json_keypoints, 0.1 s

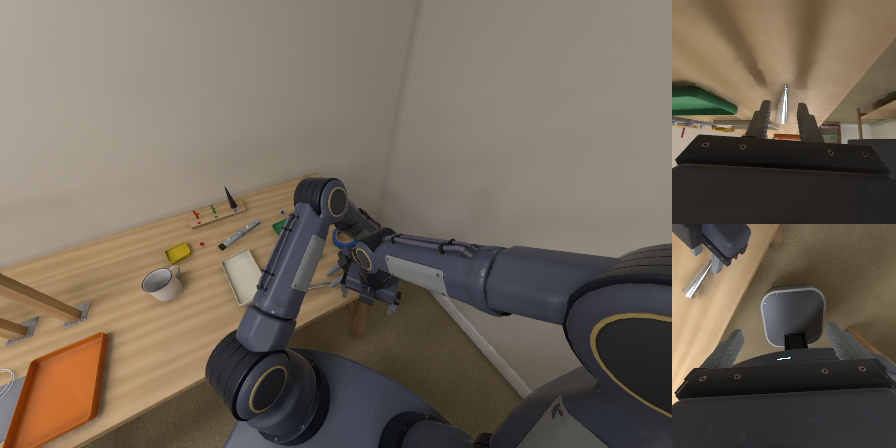R 305 49 192, 0 0 -100, 0 -100 0, 110. L 408 195 32, -45 55 -70, -78 -62 1, 35. Base. Camera 47 31 754, 63 26 -74, 38 -93 0
{"right": {"points": [305.4, 48.9, 311.6, 305.2, 113.7, 191.5, 305.2, -16.3, 191.7]}, "left": {"points": [461.4, 128.5, 116.3, 386.4, 177.7, 32.0, 429.2, 211.8, 31.6]}, "base": [0.0, 0.0, 0.000]}

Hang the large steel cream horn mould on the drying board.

{"right": {"points": [305.3, 48.7, 311.6, 305.1, 113.6, 191.6, 305.1, -16.4, 191.7]}, "left": {"points": [458.3, 132.2, 106.6, 383.6, 180.6, 21.7, 426.3, 214.9, 21.3]}}
